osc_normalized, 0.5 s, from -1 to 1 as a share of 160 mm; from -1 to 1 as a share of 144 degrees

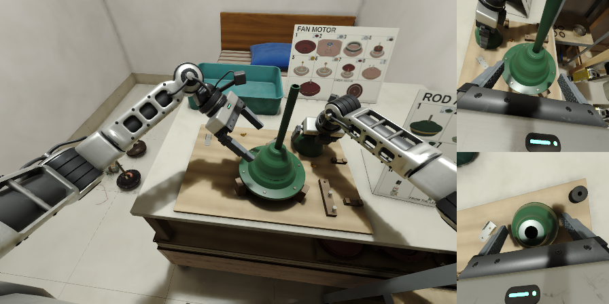R 625 -206 43, 42 1 -91, 3 -100 0, 110. L 463 -3 173, -11 -76 -64, -99 15 0, 110. Base. Head 8 49. Camera 117 11 513, 65 10 -75, 15 -99 0

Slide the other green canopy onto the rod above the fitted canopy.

[0.026, -0.003, -0.055, 0.000, 0.000, 0.000, -1.00, 0.000, 0.000, 0.000, 0.000, 0.000, 0.000, -1.00, 0.000, 0.000, 0.000, 0.000, 0.000]
